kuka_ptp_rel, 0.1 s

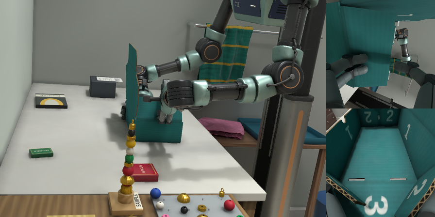R joints 8 5 62 67 -82 -19, 433 -76 819, 1 87 -49, 100 -1 1, 126, tips 0 -96 131, 12 87 137, -12 81 141. L joints 5 16 80 84 -93 83, 426 133 931, -5 -93 -37, -2 -37 93, 45, tips 0 32 129, 12 -30 130, -12 -31 131. Torso joints 831. Base. Camera 758 1385 1270, -25 -93 -27, -97 23 11

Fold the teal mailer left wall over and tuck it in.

L: PTP_REL {A1 0.92, A2 0.42, A3 -3.52, A4 1.97, A5 -0.70, A6 -2.47}
L: GRIP(45.5)
